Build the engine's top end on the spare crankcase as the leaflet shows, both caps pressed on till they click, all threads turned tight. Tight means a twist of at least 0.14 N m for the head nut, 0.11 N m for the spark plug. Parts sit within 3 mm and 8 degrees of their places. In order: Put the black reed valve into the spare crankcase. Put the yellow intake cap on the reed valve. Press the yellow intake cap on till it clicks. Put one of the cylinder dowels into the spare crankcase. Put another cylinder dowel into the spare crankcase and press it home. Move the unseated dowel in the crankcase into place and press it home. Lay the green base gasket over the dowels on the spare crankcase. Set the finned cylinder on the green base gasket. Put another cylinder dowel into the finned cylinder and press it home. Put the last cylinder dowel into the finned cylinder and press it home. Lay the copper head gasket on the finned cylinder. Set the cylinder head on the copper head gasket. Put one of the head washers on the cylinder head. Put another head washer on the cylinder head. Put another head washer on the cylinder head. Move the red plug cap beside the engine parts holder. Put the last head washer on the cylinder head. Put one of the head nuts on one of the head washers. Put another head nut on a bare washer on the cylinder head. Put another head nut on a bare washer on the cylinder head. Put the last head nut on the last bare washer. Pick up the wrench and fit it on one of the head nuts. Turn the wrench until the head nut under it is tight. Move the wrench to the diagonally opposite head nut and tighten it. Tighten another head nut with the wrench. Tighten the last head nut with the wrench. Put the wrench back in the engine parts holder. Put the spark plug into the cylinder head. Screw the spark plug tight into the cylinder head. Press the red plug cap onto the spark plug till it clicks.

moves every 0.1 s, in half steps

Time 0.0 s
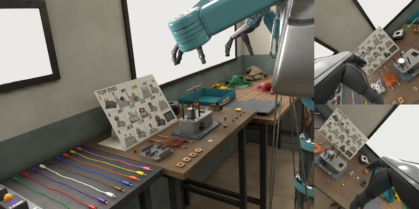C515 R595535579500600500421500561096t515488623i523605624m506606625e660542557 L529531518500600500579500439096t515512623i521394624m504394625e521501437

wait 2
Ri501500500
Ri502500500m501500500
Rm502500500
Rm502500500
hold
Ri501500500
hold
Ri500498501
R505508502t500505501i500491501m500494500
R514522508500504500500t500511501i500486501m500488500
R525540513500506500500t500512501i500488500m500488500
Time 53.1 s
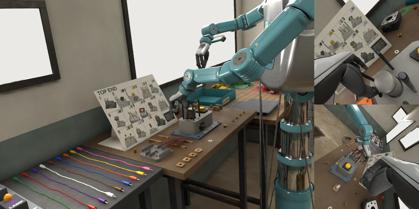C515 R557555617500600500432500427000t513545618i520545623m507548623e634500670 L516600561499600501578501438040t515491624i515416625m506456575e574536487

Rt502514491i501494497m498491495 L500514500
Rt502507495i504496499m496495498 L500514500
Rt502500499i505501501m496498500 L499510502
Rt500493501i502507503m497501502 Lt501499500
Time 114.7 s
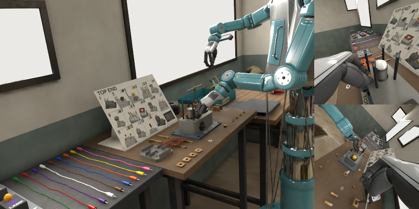C515 R572555637500600500431500427000t514544617i524546624m503547623e650500690 L539600556455585528561507579000t515463624i516443625m506455562e621555505

Rt499490503i502505502m502504503 Lt501490497
Rt499488503i501506502m502505503 Lt500495499i501505499
Lt499500500i500499500
Rt502516494i496490496m500491495 Lt500501500
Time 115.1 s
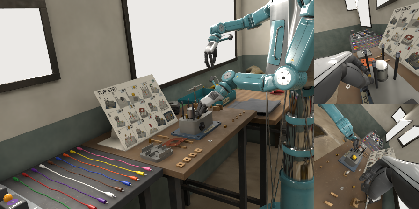C515 R572555637500600500431500427002t513533620i524549625m505551626e650500690 L539600556455585528561507579000t515464625i516442626m506455562e621555505

Rt506536482i494482490m499481487 Lt500502500i500499500
Rt508542475i494480487m499478483 L500502500t500502500i500498500
Rt506532480i496484490m499483488 Lt500503500i499497500
Rt504525485i497488493m498487491 Lt500506500i499495500m500500502
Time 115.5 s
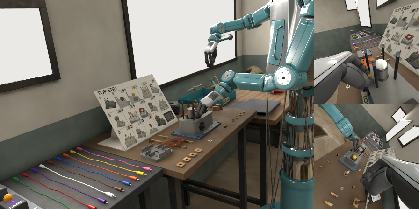C515 R572555637500600500431500427000t514544618i522545623m506547623e650500690 L539600556455585527561507579003t516465624i516439626m506455562e621555505

Rt503518489i499491496m498490494 Lt499507500i499497500m500501507
Rt501512492i500494498m498493496 Lm500501505
Rt499505496i500499500m497496498 Lt499505500m500501507
Rt498497499i500504501m498500500 Lt499504500m500500505
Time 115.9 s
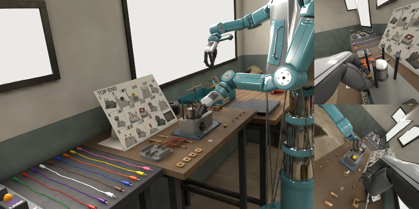C515 R572555637500600500431500427000t514545616i525546624m503546623e650500690 L539600556455585527561507579009t516471624i515437626m507456570e621555505

Rt498488503i501507502m502505503 Lm500500505
Rt498487504i501507502m502506503
Ri500503502m501504503 Lm500500502
Rt502516494i497490496m500492495 Lt499501501
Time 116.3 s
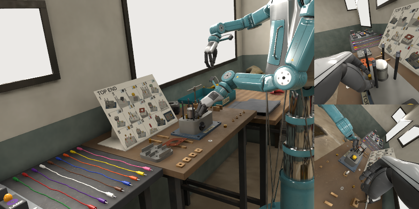C515 R572555637500600500431500427003t512533620i526553626m505551626e650500690 L539600556455585527561507579010t515472624i515437626m507456574e621555505

Rt506537481i493479489m498481487
Rt508542474i492477486m498478483 L500496500t498500501
Rt506532480i495485490m498483487 L500480500
Rt504525485i498488493m497486491 L500458500t499499500
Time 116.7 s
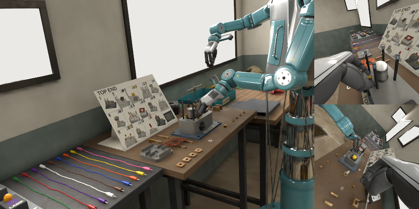C515 R572555637500600500431500427000t514545618i522545623m506547623e650500690 L539598556455585527561507579010t514472625i515437626m507456574e621555505

Rt502518489i498491496m497489494 L500432500t501498500
Rt501512493i501494498m497493497 L498416499e487496494
Rt500505496i504496500m496496499 L498412499e482494496
Rt500498499i505501500m498499500 L496422498498500499500t501502500i500498500
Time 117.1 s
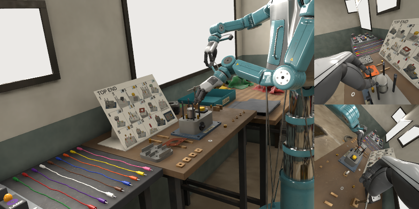C515 R572555637500600500431500427000t513544617i524545624m502547624e650500690 L539581555455585527561507579008t515470625i515437626m507456574e619554504

Rt499489502i502507502m502504502 L492446494493500490500t500508500i500492500
Rt499488503i502508502m502505502 L486468492489500480500t500513500i500487500
Rt499491503m501504502 L482484492485498474500t500516500i500483500
Rt501507499i500499500m500496498 L484492491484498473500t500514500i500486500e449474521
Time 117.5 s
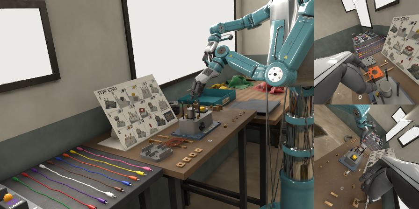C515 R572555637500600500431500427002t512533620i525548625m505552626e650500690 L536575554468593520562505579030t515484625i515421626m507456574e613552508

Rt505529488i496489494m499485491 L488496493485500476500t500509499e449474510
Rt508543475i493480488m498477484 L488498493487500479500e456476507
L488500493488500477500e455472508
Rt505528482i496490494m495484489 L486502492485498474500e449464510
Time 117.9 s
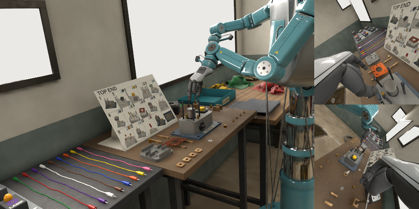C515 R572555637500600500431500427000t513545618i521542622m507548624e650500690 L535575552484598510562502578039t515490624i515416626m507456574e603546510

Rt505522486i499493496m496487491 L484504491482498470500e445458515
Rt505515491i501496498m497490494 L484510493484500473500e450458515
Rt504508495i504497500m496493497 L487530494490500483500e466470502
Rt504501498i506503502m496498499 L492552492495500491500e486490496
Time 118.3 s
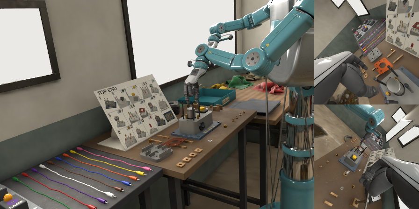C515 R572555637500600500431500427000t513544617i524543623m506550625e650500690 L532579550500600500562500579039t515490624i515416626m507456574e593538512

Rt501493501i503507503m496501501 L496570494e504506500
Rt501487503i502509503m501503502 L499574497e511510505
L500562500e505502502
Rt501504500i499499500m500497498 L500544500e498498499
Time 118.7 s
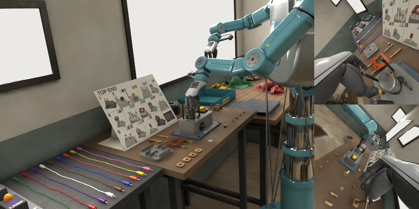C515 R572555637500600500431500427002t514534619i526551626m505552627e650500690 L532592549501600499562500579039t515490624i515416626m507456574e594539513

Rt504528488i495486493m499485490 L498522499e496498498
Rt507543475i492477487m498477483 Le499500497
Ri493483489
Rt504528483i495489494m496485490
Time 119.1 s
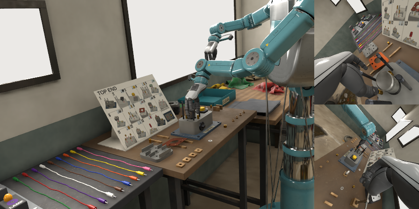C515 R572555637500600500431500427000t515545618i522546623m506547623e650500690 L532595549500600500562500579039t515490624i515416626m507456574e594539512

Rt503521487i498490495m497488493
Rt502515491i500492497m498491496 L500504500
Rt501508494i504493498m497496498 L500510500
Rt501502497i506499500m497500500 L500514500
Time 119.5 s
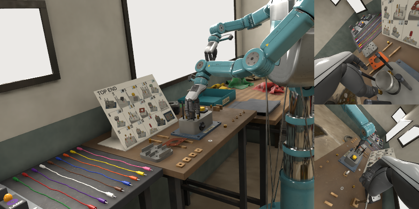C515 R572555637500600500431500427000t515543617i525546624m505546623e650500690 L532596549500600500562500579039t515490624i515416626m507456574e594539513

Rt498494500i501504501m497503502 L499514497
Rt498488503i501508502m500506504 L500512496
hold
Rt501504499i500501500m500497498
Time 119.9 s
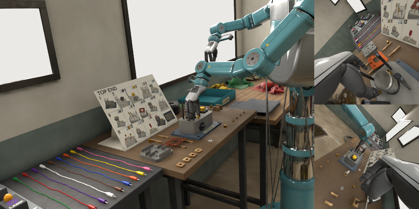C515 R572555637500600500431500427002t513533619i524549625m504552627e650500690 L532597549500600501562499578043t515494624i515416626m507456574e594539513

Rt504528488i497489494m499485490 Lt501496501
Rt508542475i494480488m498478483 Lt501495501
Rt506534480i495486491m497483487 Lt501494501
Rt505526485i497492495m496487492 L500510496t501493501
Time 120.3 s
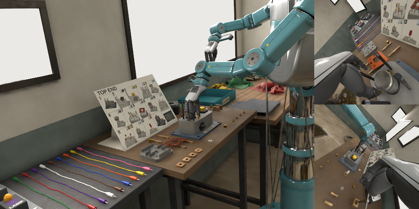C515 R572555637500600500431500427000t514544618i521544623m507547623e650500690 L532597549501600501562499578042t514494625i515416626m507456574e594539513

Rt504519489i499493496m496490494 L498514495
Rt503512493i502494498m497494497 L497518492t502493500
Rt502505497i504498500m496496499 L500520491t503492500
Rt500498500i501505502m497500501 Lt503490500
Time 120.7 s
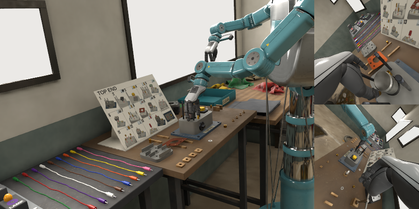C515 R573555637499600500431500427000t514545617i525546624m503547624e650500690 L531597549501600502562498578044t513495624i515416626m507456574e594539512

Rt499489502i501507502m501504502 L501520492t504489500
Rt499488503i501507502m502505502 Lt504488500
Rm501503501 Lt504487500
Rt502515495i498495498m500491495 Lt505486500
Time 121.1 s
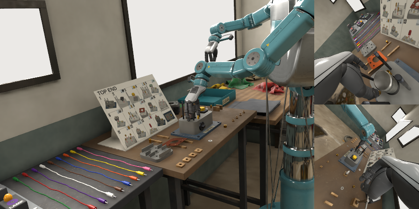C515 R573555637499600500431500427002t513533620i525549625m505551626e650500690 L531597549501600502562497578044t514495624i515416626m507456574e594539512

Rt506536482i495483491m498481487 L498520490t505486500
Rt508542474i493479487m498478483 L497522488t505485500
Rt506532480i496483489m498483488 L496526485t505484500
Rt504525484i499486492m497487491 L496524485
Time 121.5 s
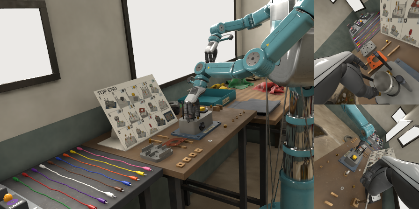C515 R573555637499600500431500427000t515544618i521546624m506546623e650500690 L531599548501600502562498578040t515491624i515416626m507456574e594539512

Rt503518488i499490495m497490494
Rt501512493i501493498m497494497 L499520488t504487499
Rt499505496i501498500m497497499 L500520489495498502500t504489499
Rt498497500i500504501m498501501
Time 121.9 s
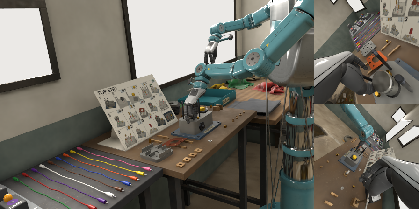C515 R573555637500600500431500427000t515546616i525546624m503545622e650500690 L531600548501600501562499578031t518482624i515416626m507456574e594539513

Rt498488503i501506502m502505503 Lt500498500
Rt498487504i501507502m502506503 L500506491t499502501
Ri502506502 L503496497t498504501
Rt502516494i497492497m499492495 L507486505t497505501
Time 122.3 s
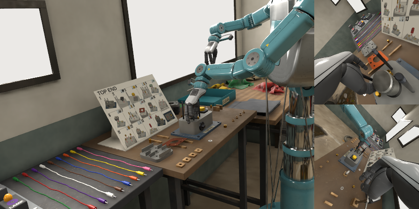C515 R572555637500600500431500427003t513533620i526552626m505551625e650500690 L531600547500600499562500579032t518483624i515416626m507456574e594539513

Rt506537481i494481490m498481487 L507474510t497506500
Rt508542474i492477486m499478484 L505470509t498506500
Rt505529482i495483490m499484489 L503470503t499505500
Rt503522486i498485492m498487491 L500474500t499503500
